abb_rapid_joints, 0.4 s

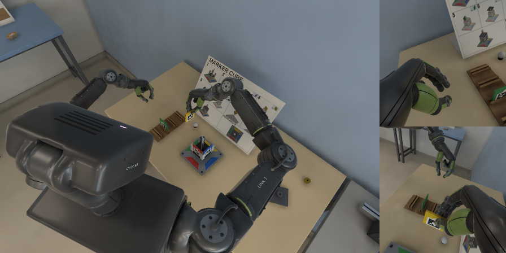R joints 74 26 -71 78 107 -65 -16, 498 5 195, -35 22 -91, 41 91 6, 0, tips 15 40 125, 24 55 125, 7 54 126, -10 42 56, -22 42 51. L joints 39 48 -31 83 84 -62 -6, 549 262 113, -10 -38 -92, -91 40 -6, 13, tips 15 -33 124, 24 -61 126, 7 -61 125, -10 -40 66, -21 -39 59. Torso joints 465. Base. Camera -8 -198 907, 50 21 -84, 37 -93 -1
T_ROB_R: MoveAbsJ [73.9,26.4,-71.3,78.1,107.1,-65.0,-15.7], vmax, fine, tool0;
T_ROB_R: g_MoveTo 0.0;
T_ROB_R: Set_thumb [15.5,40.5,124.6];
T_ROB_R: Set_index [24.1,54.9,125.3];
T_ROB_R: Set_middle [7.0,53.7,125.9];
T_ROB_R: Set_ring [-10.1,42.4,56.2];
T_ROB_R: Set_little [-21.8,41.6,51.2];
T_ROB_L: MoveAbsJ [38.9,48.0,-31.2,82.9,83.6,-62.3,-6.4], vmax, fine, tool0;
T_ROB_L: g_MoveTo 13.3;
T_ROB_L: Set_thumb [14.8,-32.6,124.2];
T_ROB_L: Set_index [23.6,-60.9,125.5];
T_ROB_L: Set_middle [6.7,-60.9,125.4];
T_ROB_L: Set_ring [-9.8,-40.1,65.9];
T_ROB_L: Set_little [-20.9,-39.1,59.1];
Set_torso [465.0];
Set_base [0.0,0.0,0.0];

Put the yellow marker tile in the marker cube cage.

T_ROB_R: MoveAbsJ [75.0,22.2,-69.9,67.9,114.9,-79.4,-35.6], vmax, fine, tool0;
T_ROB_R: Set_thumb [16.7,58.3,117.6];
T_ROB_R: Set_index [22.2,46.1,121.6];
T_ROB_R: Set_middle [5.0,42.7,119.9];
T_ROB_R: Set_ring [-10.2,42.6,56.1];
T_ROB_R: Set_little [-21.2,41.2,51.4];
T_ROB_L: Set_thumb [14.8,-32.0,124.3];
T_ROB_L: Set_index [23.7,-61.5,125.7];
T_ROB_L: Set_middle [6.8,-61.5,125.5];
T_ROB_L: Set_ring [-9.8,-40.1,65.7];
T_ROB_L: Set_little [-21.4,-39.1,58.6];
Set_base [0.1,0.1,0.0];
